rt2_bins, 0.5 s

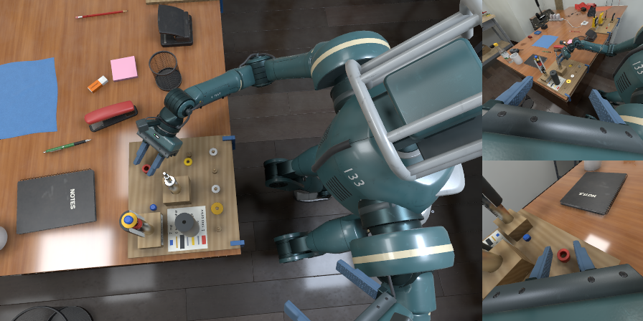R 589 -106 32, 60 56 -57, 69 -73 0, 41. L 247 248 378, 53 -68 -51, -85 -39 -36, 110. Base. Camera 371 208 952, -5 -31 -95, -99 13 1

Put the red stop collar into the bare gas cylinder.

0 127 130 116 128 128 128 159 128 128 128 128 128 128 0 128 128 128
